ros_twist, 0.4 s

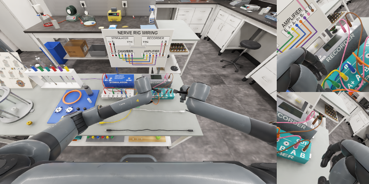R 486 -283 142, -1 0 -100, 94 -34 0, 9, tips 17 29 107, 26 64 109, 6 44 75, -13 40 67. L 569 -56 135, 13 0 -99, -98 18 -13, 28, tips 17 -25 124, 26 -70 124, 6 -69 125, -13 -40 67. Base. Head 0 52. Camera 125 0 663, 62 0 -79, 0 -100 0

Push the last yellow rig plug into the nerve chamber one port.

right_twist: {linear: {x: 0.000, y: 0.000, z: 0.000}, angular: {x: 0.00, y: 0.00, z: 0.00}}
right_gripper: {position: 0.009}
right_thumb: {thumb_x: 0.000, thumb_y: 0.000, thumb_z: 0.000}
right_index: {index_x: 0.000, index_y: 0.000, index_z: 0.000}
right_middle: {middle_x: 0.000, middle_y: 0.000, middle_z: 0.000}
right_ring: {ring_x: 0.000, ring_y: 0.000, ring_z: 0.000}
left_twist: {linear: {x: -0.079, y: 0.100, z: 0.036}, angular: {x: -0.05, y: 0.15, z: 0.61}}
left_gripper: {position: 0.027}
left_thumb: {thumb_x: 0.000, thumb_y: 0.000, thumb_z: 0.000}
left_index: {index_x: 0.000, index_y: 0.000, index_z: 0.000}
left_middle: {middle_x: 0.000, middle_y: 0.000, middle_z: 0.000}
left_ring: {ring_x: 0.000, ring_y: 0.000, ring_z: 0.000}
cmd_vel: {linear: {x: 0.000, y: 0.000}, angular: {z: 0.000}}
head: {pan: 0.00, tilt: 0.00}
